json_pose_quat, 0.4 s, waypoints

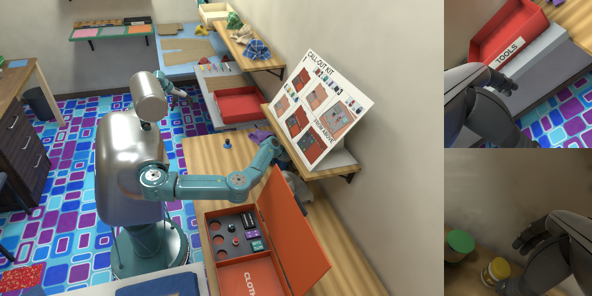R 784 -215 71, 30 -12 -95, 88 -35 32, 51, tips 15 14 125, 21 80 126, 4 80 126. L 372 429 106, 0 0 -100, -100 0 0, 96, tips 15 12 123, 21 -106 124, 4 -106 125. Base. Camera 129 -948 1012, 25 70 -66, 94 -34 0
{"right": {"position": [0.784, -0.215, 0.071], "rotation": [0.137, 0.816, 0.554, 0.090], "gripper": 0.051, "thumb": [0.015, 0.014, 0.125], "index": [0.021, 0.080, 0.126], "middle": [0.004, 0.080, 0.126]}, "left": {"position": [0.372, 0.429, 0.106], "rotation": [0.000, 0.707, -0.707, -0.003], "gripper": 0.096, "thumb": [0.015, 0.012, 0.123], "index": [0.021, -0.106, 0.124], "middle": [0.004, -0.106, 0.125]}, "base": [0.000, 0.000, 0.000]}

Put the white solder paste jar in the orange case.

{"right": {"position": [0.802, -0.223, 0.041], "rotation": [0.064, 0.827, 0.557, 0.045]}, "left": {"rotation": [0.002, 0.707, -0.707, -0.003]}}
